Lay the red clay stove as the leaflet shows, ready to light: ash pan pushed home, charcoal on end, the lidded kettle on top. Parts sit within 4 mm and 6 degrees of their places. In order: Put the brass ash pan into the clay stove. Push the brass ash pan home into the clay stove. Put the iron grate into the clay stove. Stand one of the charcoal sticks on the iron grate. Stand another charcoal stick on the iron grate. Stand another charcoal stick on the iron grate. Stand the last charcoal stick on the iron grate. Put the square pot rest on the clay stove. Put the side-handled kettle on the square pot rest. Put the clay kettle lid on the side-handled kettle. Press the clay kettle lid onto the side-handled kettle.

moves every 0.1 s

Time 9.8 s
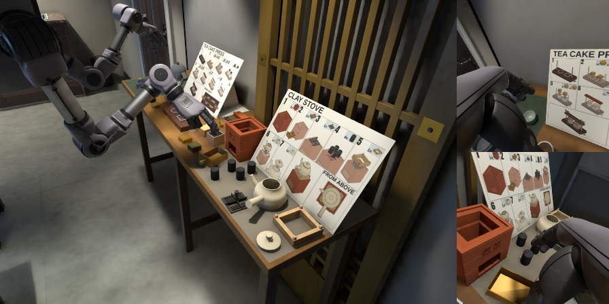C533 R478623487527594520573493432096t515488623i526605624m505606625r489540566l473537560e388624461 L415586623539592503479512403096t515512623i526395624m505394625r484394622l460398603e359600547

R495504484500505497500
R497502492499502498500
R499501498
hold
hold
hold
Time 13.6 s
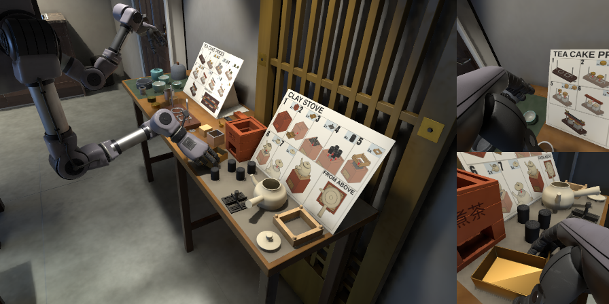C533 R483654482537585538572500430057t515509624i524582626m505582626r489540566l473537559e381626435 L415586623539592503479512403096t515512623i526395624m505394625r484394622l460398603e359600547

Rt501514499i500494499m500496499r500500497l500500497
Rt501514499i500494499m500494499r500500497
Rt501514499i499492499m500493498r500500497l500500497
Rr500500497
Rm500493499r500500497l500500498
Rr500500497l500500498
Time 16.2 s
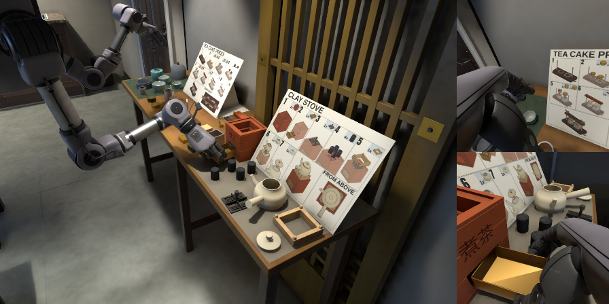C533 R491650486542585531557502418055t515511624i524581625m505582625r488543555l472540551e390626447 L415586623539592503479512403096t515512623i526395624m505394625r484394622l460398603e359600547

R506500510500508500500
R510499513500508500500
R513499513500508500500
R516501513501506499500
R516502511502503497500
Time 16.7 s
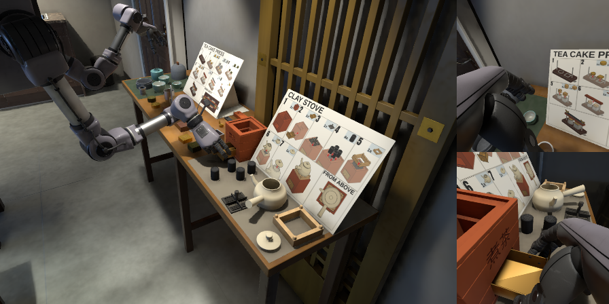C533 R496650492546585525545502411055t515511624i524581625m505581625r488543555l472540551e396623457 L415586623539592503479512403096t515512623i526395624m505394625r484394622l460398603e359600547

R511504506504501492500
R504505502506500488500
R498505499506499488500
R498503499505499490500
R499502500503500494500
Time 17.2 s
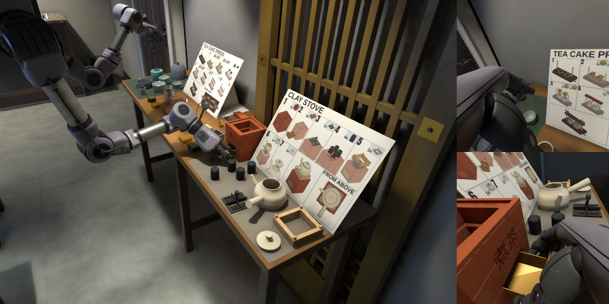C533 R499652493560574532545502411055t515511624i524581625m505581625r488543555l472540551e393624454 L415586623539592503479512403096t515512623i526395624m505394625r484394622l460398603e359600547

hold
R500500500
hold
Rt501511499i500495500m500495499
Rt500504500i500498500m500498500
Rt500499500i500501500m500501500
hold
Ri500501500m500501500
Rt500499500i500501500m500501500
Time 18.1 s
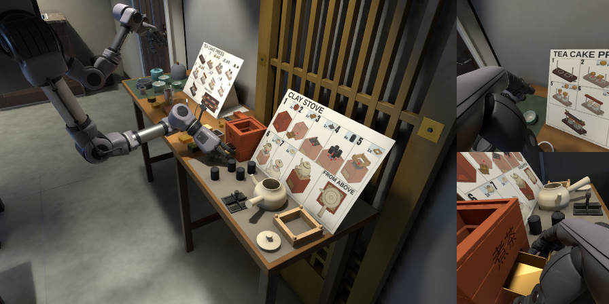C533 R499652493561572532545502411058t515509624i524582625m505583625r488543555l472540551e393624454 L415586623539592503479512403096t515512623i526395624m505394625r484394622l460398603e359600547

Rt500497500i500503500m500503500
Rt501496500i500504500m500504500
Rt500498500r500499502l500499502
Rr500499505l500499504
R500498500r500499505l501498505
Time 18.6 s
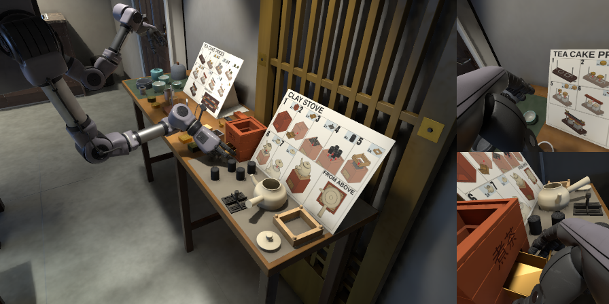C533 R499652493561572532545502411066t515506624i524586625m505587625r488542559l473539554e393624454 L415586623539592503479512403096t515512623i526395624m505394625r484394622l460398603e359600547

R500489500r500499505l500498505
R498479499t500502500i500498500m500498500r500498506l500499505
R488477495499503500500t500505500i500495500m500495500r500499505
R477484491499506501500m500495500
R475501490498507501500t500505500i500495500m500495500
